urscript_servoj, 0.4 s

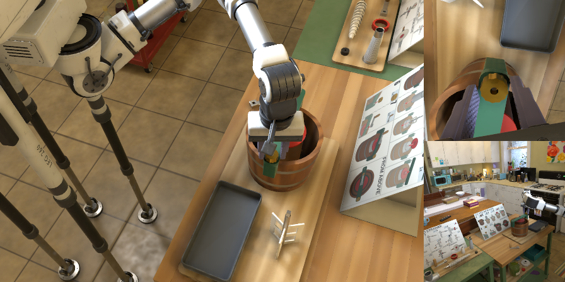R joints -46 110 88 110 70 84 -162, 689 -94 224, 0 -1 -100, -99 -14 0, 37. Torso joints 681. Camera 687 -621 987, -15 57 -81, 98 18 -5
servoj([-0.7950, 1.9265, 1.5365, 1.9230, 1.2234, 1.4741, -2.8339])
rq_move(169)
set_torso([0.681])

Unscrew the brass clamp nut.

servoj([-0.7863, 1.8471, 1.4828, 1.9180, 1.2760, 1.5527, -2.0487])
